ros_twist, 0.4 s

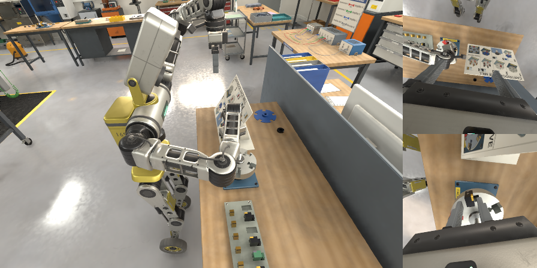R 397 -15 1029, 0 1 -100, 92 40 0, 33. L 329 90 1393, 0 0 -100, 0 100 0, 110. Base. Camera 325 -647 1688, -8 74 -67, 100 4 -7

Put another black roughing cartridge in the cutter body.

right_twist: {linear: {x: 0.018, y: -0.100, z: 0.083}, angular: {x: 0.00, y: -0.01, z: 0.42}}
right_gripper: {position: 0.033}
left_twist: {linear: {x: 0.000, y: 0.000, z: 0.000}, angular: {x: 0.00, y: 0.00, z: 0.00}}
left_gripper: {position: 0.110}
cmd_vel: {linear: {x: 0.000, y: 0.000}, angular: {z: 0.000}}
